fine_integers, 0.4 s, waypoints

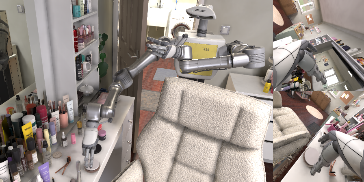R 786 -509 73, 2 0 -100, 100 7 2, 104, tips 9 -10 133, 26 112 135, 7 113 135, -11 44 72. L 559 -292 625, 10 -93 34, -100 -8 6, 74, tips 9 10 133, 16 -112 134, 7 -47 81, -11 -44 72. Camera 1656 -189 921, -88 -12 -45, -16 98 6
78601,-50927,7293,21341,22795,183,10370,875,-1008,13302,2587,11221,13494,651,11272,13533,-1078,4351,7151,55911,-29196,62549,10270,-8722,13883,7351,874,1017,13299,1601,-11215,13395,655,-4693,8064,-1056,-4350,7165

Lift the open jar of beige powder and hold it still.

78643,-50872,1714,21338,22791,190,10370,877,-993,13308,2590,11223,13493,655,11266,13535,-1088,4363,7168,55953,-29201,62532,10268,-8724,13881,7327,877,989,13310,1588,-11242,13478,654,-4693,8056,-1071,-4353,7089
